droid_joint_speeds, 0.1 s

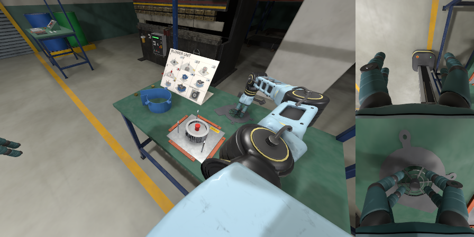R joints 99 109 -111 58 -86 78 39, 176 -752 35, 0 0 -100, -1 100 0, 40, tips 18 -28 131, 19 28 131, -19 28 131, -19 -28 132. L joints 115 31 -101 73 -70 98 -49, 544 173 266, 0 0 -100, 0 -100 0, 112, tips 19 66 131, 19 -66 131, -19 -66 131, -19 66 131. Torso joints 700. Base. Head -49 46. Camera 106 -63 552, 46 -52 -72, -75 -66 0

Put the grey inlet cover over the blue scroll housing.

[0.00, -0.03, -0.16, -0.03, 0.10, -0.13, -0.02, 0.75, 0.000, 0.060, 0.000, 0.000, -0.065, 0.000, 0.000, -0.065, 0.000, 0.000, 0.065, 0.000, 0.00, 0.01, 0.00, 0.01, 0.00, 0.00, 0.00, 0.00, 0.000, 0.000, 0.000, 0.000, 0.000, 0.000, 0.000, 0.000, 0.000, 0.000, 0.000, 0.000, 0.000, 0.000, 0.000, 0.00, 0.00, 0.00]
